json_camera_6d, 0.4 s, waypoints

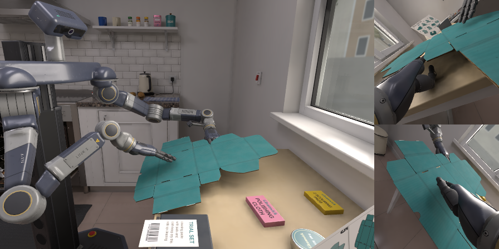R -148 176 879, 14 93 34, 86 -28 42, 27, tips 56 104 74, 26 141 101, 4 150 106, -18 145 98, -39 121 88. L 115 151 1083, 4 99 -11, -11 12 99, 50, tips 28 -84 87, 27 -144 97, 4 -153 102, -10 -37 58, -21 -38 55. Base. Camera 1231, 1 -97 -26
{"right": {"position": [-0.148, 0.176, 0.879], "rotation": [-0.483, -0.241, 0.842, 0.865, -0.280, 0.416], "gripper": 0.027, "thumb": [0.056, 0.104, 0.074], "index": [0.026, 0.141, 0.101], "middle": [0.004, 0.150, 0.106], "ring": [-0.018, 0.145, 0.098], "little": [-0.039, 0.121, 0.088]}, "left": {"position": [0.115, 0.151, 1.083], "rotation": [-0.993, 0.024, -0.117, -0.113, 0.118, 0.987], "gripper": 0.050, "thumb": [0.028, -0.084, 0.087], "index": [0.027, -0.144, 0.097], "middle": [0.004, -0.153, 0.102], "ring": [-0.010, -0.037, 0.058], "little": [-0.021, -0.038, 0.055]}, "base": [0.000, 0.000, 0.000]}

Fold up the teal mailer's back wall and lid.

{"right": {"position": [-0.111, 0.177, 0.915], "rotation": [-0.373, -0.245, 0.895, 0.921, -0.211, 0.326], "gripper": 0.027, "thumb": [0.055, 0.104, 0.075], "index": [0.027, 0.143, 0.097], "middle": [0.004, 0.154, 0.102], "ring": [-0.018, 0.144, 0.098], "little": [-0.040, 0.123, 0.085]}, "left": {"position": [0.115, 0.151, 1.083], "rotation": [-0.993, 0.023, -0.117, -0.113, 0.119, 0.986], "gripper": 0.048, "thumb": [0.028, -0.083, 0.087], "index": [0.027, -0.144, 0.096], "middle": [0.004, -0.150, 0.106], "ring": [-0.010, -0.037, 0.059], "little": [-0.020, -0.037, 0.055]}, "base": [0.000, 0.000, 0.000]}
